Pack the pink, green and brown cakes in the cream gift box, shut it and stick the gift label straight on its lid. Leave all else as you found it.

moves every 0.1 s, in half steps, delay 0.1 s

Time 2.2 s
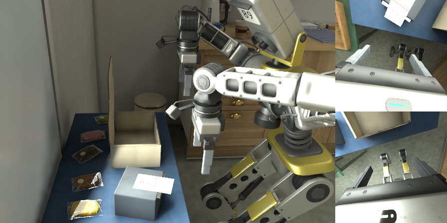C527 R517604492500600500491500600110e521560563 L526621415500600500491500600110e586559377

hold
R500496500 L500496500
R500486500e500486500 L500486500e500486500
R500472500e500470500 L500472500e500470500
R500460500e500460500 L500458500e500458500
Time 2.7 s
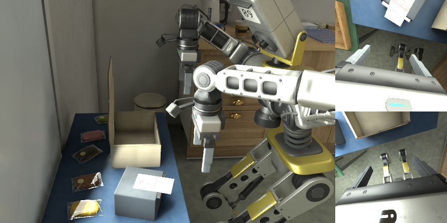C527 R517602492500600500491500600110e521559563 L526618415500600500491500600110e587558377

R500450500e502456500 L500450500e500456502
R500450500e502456498 L500450500e502456502
R500456500e500458500 L500456500e500458500
R500460500e500458500 L500460500e500458500
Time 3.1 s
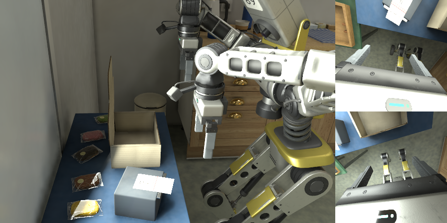C527 R517592492500600500491500600110e521550563 L526608415500600500491500600110e587549377

R500460500e500458500 L500460500e500460500
R500460500e500460500 L500460500e500460500
R500460500e500460500 L500460500e500460500
R500462500e500460500 L500462500e500460500
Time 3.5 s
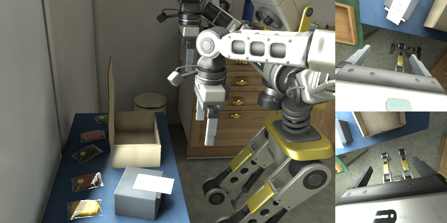C527 R517583492500600500491500600110e521541563 L526599415500600500491500600110e587540377

R500460500e500460500 L500462500e500460500
R500460500e500460500 L500460500e500460500
R500460500e498462500 L500460500e500460500
R500466500e498462500 L500466500e498462498
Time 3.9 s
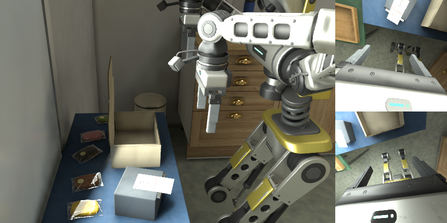C527 R517574492500600500491500600110e521533563 L526591415500600500491500600110e587531377

R500478500e498468502 L500478500e497468496
R500490500 L500490500
hold
hold
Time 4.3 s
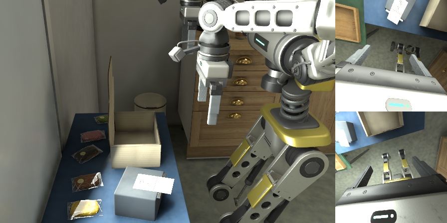C527 R517571492500600500491500600110e521526563 L526587415500600500491500600110e586525377

hold
hold
R500500502495512491475 L501498504516496500475
R501502506487528478500 L501494508536492499500
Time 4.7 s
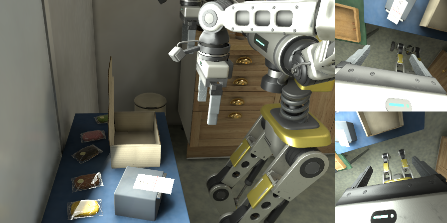C527 R517570492500600500491500600108e521526563 L526587416500600501490499600108e586525377

R501502510476550459500 L500490516566484497500
R502500512466570444500 L499480522592478496500
R495496511461582437500e507562594 L495470525608476495500
R489490510457586433500e522562602 L489460526614474495500
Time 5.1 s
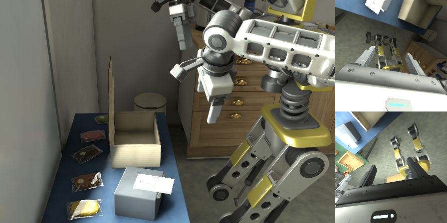C527 R517571494527593474535516592085e520534574 L526584419499585553477448582085e593543368

R480480505453588436500 L472434530614470495500
R470474502452590440500 L452408535612464495500
R462470501452590442500 L430390536610460491500
R456470504454588444500 L415390530603458488500
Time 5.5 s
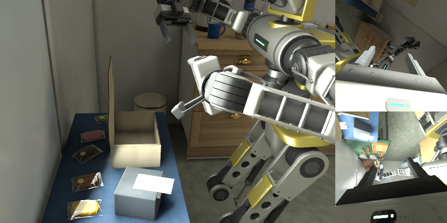C527 R512566495529559425590511543085e527548596 L518568426482518597463408510085e598570366

R455478512459574451500e563530564 L409422510578462481500e478536505
R454490520466558458500 L412458494555470476500e467548509
R455494522471550464500 L413474485545474474500e463550511
R444500534466556458500 L396484478548470465500e454552516
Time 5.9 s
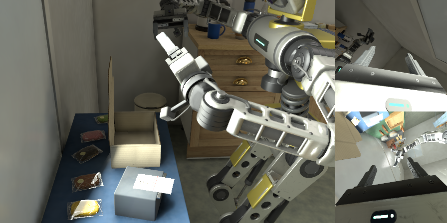C527 R503563498500529404598482494085e540556610 L500553427457472586455425452085e595579367

R424504553456570445500 L364492466556464452500e436550521
R410510567451578436500 L350506462559460444500e430532520
R411512571451578436500 L358526463553460440500
R417514572452576440500 L379554470540462438500
